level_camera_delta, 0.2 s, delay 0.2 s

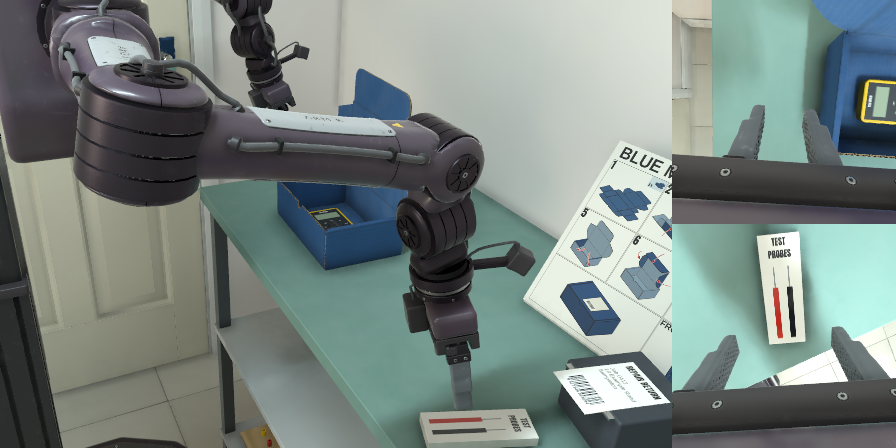R 159 517 620, 20 98 2, 9 0 -100, 88. L -82 474 1306, 31 94 15, 42 0 -91, 35. Base. Camera 1470, 2 46 89, 100 -4 0

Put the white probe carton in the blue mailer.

R525530501500500500489 L500500500 B500500500
